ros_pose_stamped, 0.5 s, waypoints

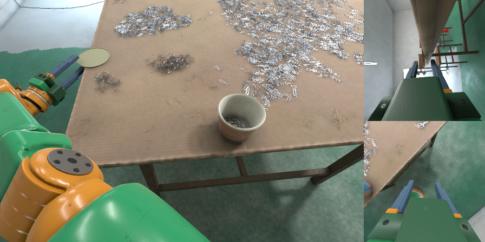R 425 -180 154, 27 -2 -96, -8 -100 0, 57. L 286 603 1, 96 27 1, 2 -1 -100, 34. Camera 109 48 379, 46 37 -81, 63 -77 0
right_pose: {position: {x: 0.4251, y: -0.1805, z: 0.1538}, orientation: {x: 0.990, y: -0.039, z: 0.139, w: 0.006}}
right_gripper: {position: 0.0566}
left_pose: {position: {x: 0.2859, y: 0.6028, z: 0.0006}, orientation: {x: -0.564, y: 0.421, z: -0.436, w: 0.562}}
left_gripper: {position: 0.0342}

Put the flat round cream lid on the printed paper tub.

right_pose: {position: {x: 0.4251, y: -0.1804, z: 0.1538}, orientation: {x: 0.990, y: -0.039, z: 0.139, w: 0.006}}
left_pose: {position: {x: 0.2858, y: 0.6032, z: 0.0008}, orientation: {x: -0.564, y: 0.421, z: -0.436, w: 0.562}}
left_gripper: {position: 0.0002}
